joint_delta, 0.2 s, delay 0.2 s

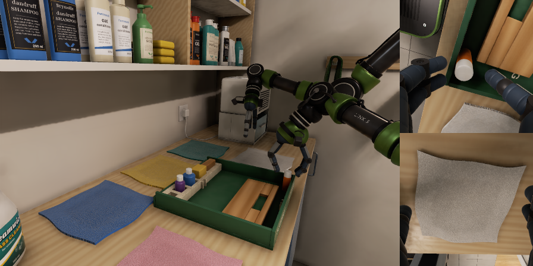R joints 13 29 74 41 -112 85, 620 -276 129, 0 0 -100, 9 -100 0, 126, tips 0 -75 146, 12 74 147, -12 74 147. L joints -45 2 105 -33 -83 -126, 429 -39 82, 0 0 -100, 98 21 0, 44, tips 0 31 145, 12 -30 147, -12 -30 146. Torso joints 757. Base. Camera 371 696 386, 43 -86 -27, -89 -45 2

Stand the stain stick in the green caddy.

L500497486499514509501t500500500i500500500m500500500
